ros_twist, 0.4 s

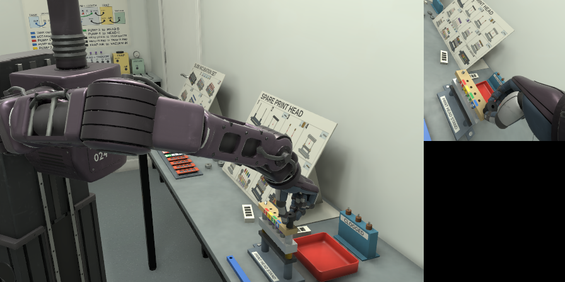R 497 68 155, -5 5 -100, 37 93 2, 15, tips 12 23 104, 18 51 106, 3 50 104, -8 35 48, -18 35 43. Base. Camera 676 -638 559, -42 85 -33, 90 43 -3

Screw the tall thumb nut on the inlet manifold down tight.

twist: {linear: {x: 0.000, y: 0.001, z: 0.002}, angular: {x: 0.01, y: 0.00, z: -0.42}}
gripper: {position: 0.000}
thumb: {thumb_x: -0.001, thumb_y: -0.010, thumb_z: 0.007}
index: {index_x: 0.000, index_y: 0.004, index_z: 0.003}
middle: {middle_x: 0.001, middle_y: 0.006, middle_z: 0.004}
ring: {ring_x: 0.000, ring_y: 0.002, ring_z: -0.002}
little: {little_x: 0.000, little_y: 0.000, little_z: 0.000}
cmd_vel: {linear: {x: 0.000, y: 0.000}, angular: {z: 0.000}}
